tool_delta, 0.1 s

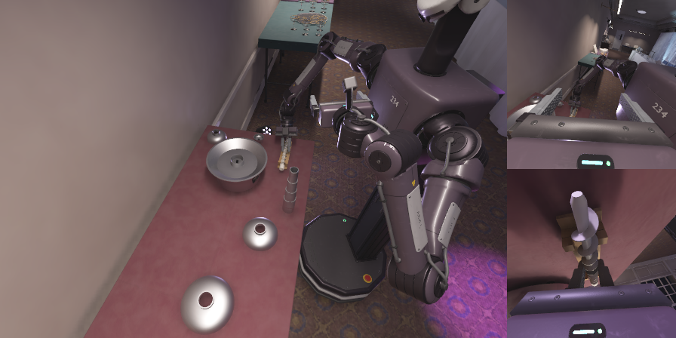R 160 950 977, -3 76 -65, 96 -16 -23, 23. L 213 381 584, 6 20 98, 99 -11 -4, 110. Base. Camera 984, -1 75 66, 100 2 0

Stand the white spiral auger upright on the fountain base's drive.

R489502488501500499477 L500500500500500500500 B500500500
